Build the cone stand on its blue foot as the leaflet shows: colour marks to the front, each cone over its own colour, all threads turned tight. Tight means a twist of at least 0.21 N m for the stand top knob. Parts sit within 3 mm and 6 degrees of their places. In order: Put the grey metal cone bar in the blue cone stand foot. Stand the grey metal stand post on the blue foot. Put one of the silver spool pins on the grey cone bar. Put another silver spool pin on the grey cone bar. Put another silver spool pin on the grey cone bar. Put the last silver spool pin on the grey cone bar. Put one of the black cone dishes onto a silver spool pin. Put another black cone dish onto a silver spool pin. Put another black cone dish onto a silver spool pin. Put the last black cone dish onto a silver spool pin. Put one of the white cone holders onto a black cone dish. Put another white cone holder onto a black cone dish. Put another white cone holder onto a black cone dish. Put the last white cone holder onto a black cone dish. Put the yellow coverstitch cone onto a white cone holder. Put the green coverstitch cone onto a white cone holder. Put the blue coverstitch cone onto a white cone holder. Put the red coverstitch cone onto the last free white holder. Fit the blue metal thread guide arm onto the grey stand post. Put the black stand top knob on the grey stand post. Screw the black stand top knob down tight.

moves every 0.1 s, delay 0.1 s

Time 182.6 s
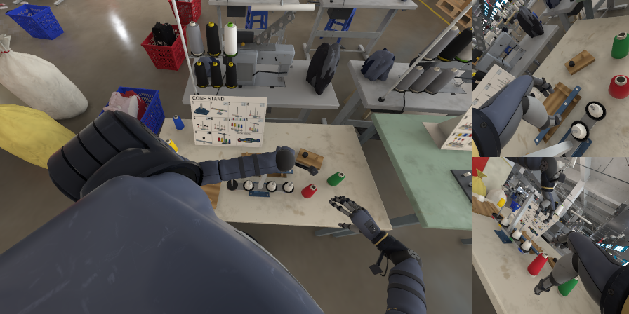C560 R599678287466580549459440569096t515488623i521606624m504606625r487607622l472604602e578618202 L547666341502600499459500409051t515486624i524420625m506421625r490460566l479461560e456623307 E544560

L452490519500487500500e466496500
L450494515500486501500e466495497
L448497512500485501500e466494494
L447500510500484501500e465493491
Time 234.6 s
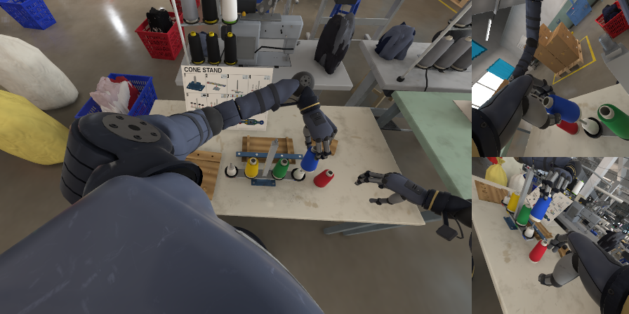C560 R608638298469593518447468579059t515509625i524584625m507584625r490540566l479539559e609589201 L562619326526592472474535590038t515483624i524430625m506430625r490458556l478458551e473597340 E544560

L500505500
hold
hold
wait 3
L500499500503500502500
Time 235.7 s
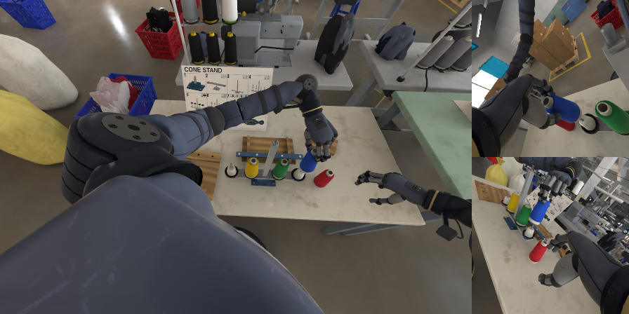C560 R608638298469593518447468579059t515509625i524584625m507584625r490540566l479539559e609589201 L562621326522595478474527593038t515483624i524430625m506430625r490458556l478458551e475597340 E544560

L501499499505500503500
L501498499503500502500
L500499499502500501500
hold
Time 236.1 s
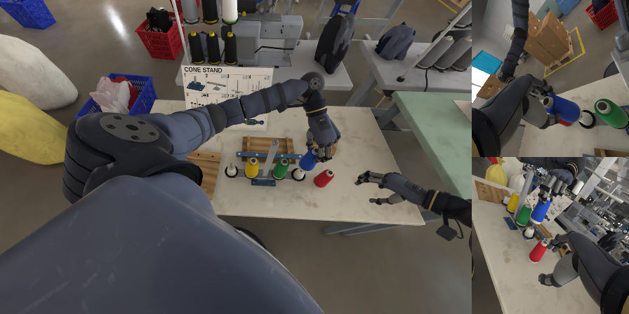C560 R608638298469593518447468579059t515509625i524584625m507584625r490540566l479539559e609589201 L563621326518597485473520594038t515483624i524430625m506430625r490458556l478458551e476595341 E544560

hold
hold
L500500500501500501500
L500502500
L500505500501500501500
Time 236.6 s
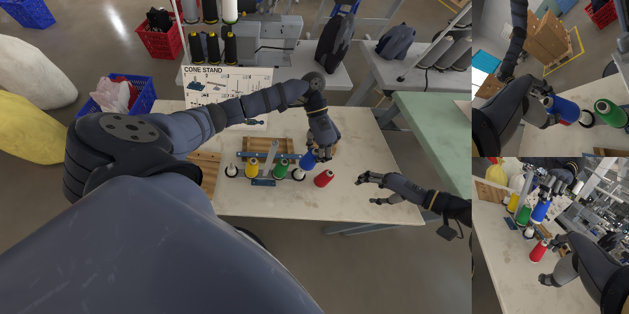C560 R608638298469593518447468579059t515509625i524584625m507584625r490540566l479539559e609589201 L563621326517598487473518594038t515483624i524430625m506430625r490458556l478458551e477595341 E544560

L500507500
L500507500
L500508500
L500511500
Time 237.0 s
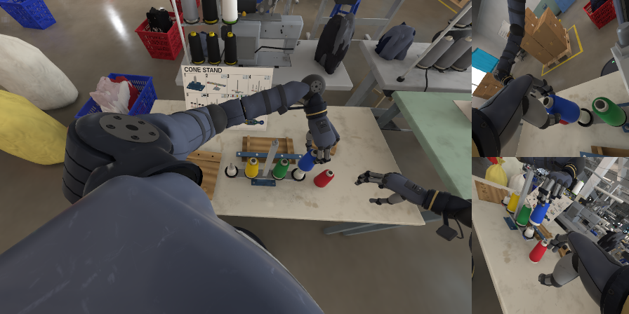C560 R608638298469593518447468579059t515509625i524584625m507584625r490540566l479539559e609589201 L563624326517598487472517595038t515483624i524430625m506430625r490458556l478458551e477595341 E544560

L500515500
L499521500
L499524499
L500524499t500485497i499507499r500499499
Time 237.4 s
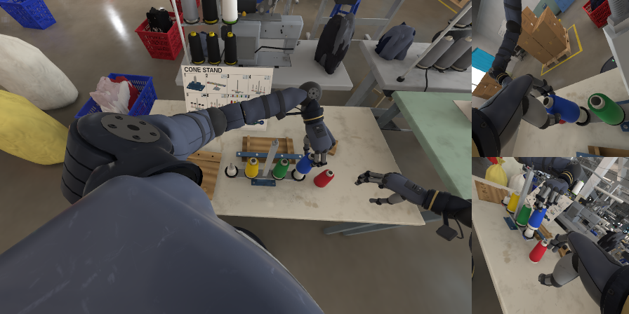C560 R608638298469593518447468579059t515509625i524584625m507584625r490540566l479539559e609589201 L563631326516598487472517595038t515483624i524430625m506430625r490458556l478458551e476597339 E544560

L500521500
L500516500
L500512500
L500508500
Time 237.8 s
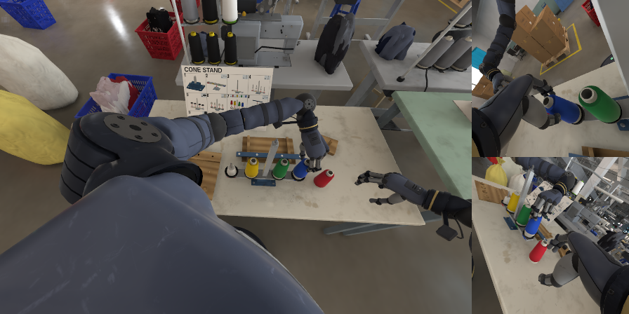C560 R608638298469593518447468579059t515509625i524584625m507584625r490540566l479539559e609589201 L563640326516598487472517595038t515483624i524430626m506430625r490457556l478458551e476600337 E544560

L499505500
hold
hold
L500501500
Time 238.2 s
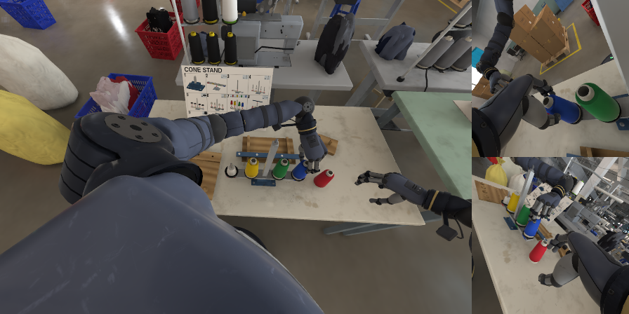C560 R608638298469593518447468579059t515509625i524584625m507584625r490540566l479539559e609589201 L563642326517598487472517595038t514483624i524430626m506430625r490457556l478458551e476601336 E544560

hold
Lt501489499i499506499m500505499
Lt500496500i500502500m500502500
Lt500501500i500499500m500499500
Lt500502500i500498500m500498500
Lt500503500i500496500m500496500
Lt500504500i500495500m500496500
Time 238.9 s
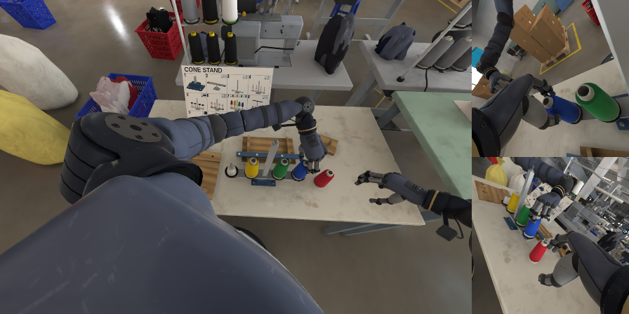C560 R608638298469593518447468579059t515509625i524584625m507584625r490540566l479539559e609589201 L563642326517598487472517595041t514485624i524429626m506429626r490457556l478458551e476601336 E544560

Lt501509500i500488500m500487500r500502504l501502502
Lt501507500m500489500r500501504l501503503
Lt501502500r500502507l500502506
Lr500500504l500500504
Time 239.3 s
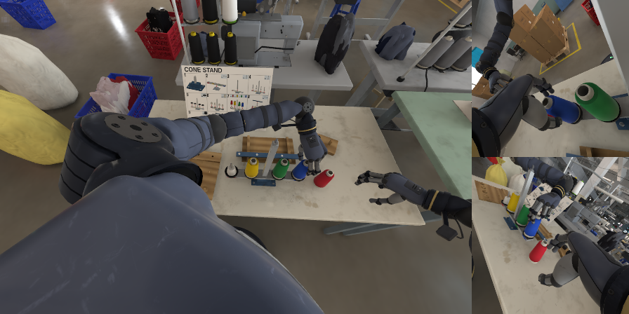C560 R608638298469593518447468579059t515509625i524584625m507584625r490540566l479539559e609589201 L563643326516598487472517595059t515492625i524418626m506418626r490459559l479460553e476601336 E544560

Lr500500504l500500503
L500499500r500500502l501500502
L500497500r500500502
L500489500r500500502l500500502
